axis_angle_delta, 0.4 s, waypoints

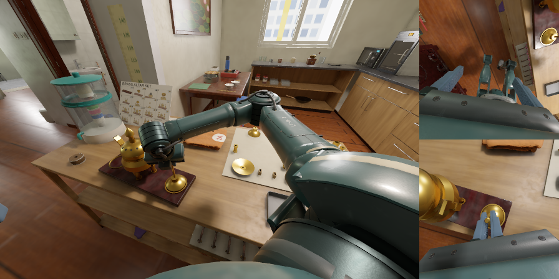R 474 -160 145, 40 -24 -88, -51 -86 0, 8. L 314 160 355, 0 0 -100, 0 -100 0, 110. Base. Head -37 36. Camera 99 -53 518, 65 -49 -59, -60 -80 0

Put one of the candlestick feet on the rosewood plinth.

right position: 0.0 0.0 0.0; rotation: -0.80 -0.59 0.14 0.1; gripper: 2.6
left position: 0.0 0.0 0.0
base: 0.0 0.0 0.0
head: 0.1 0.0
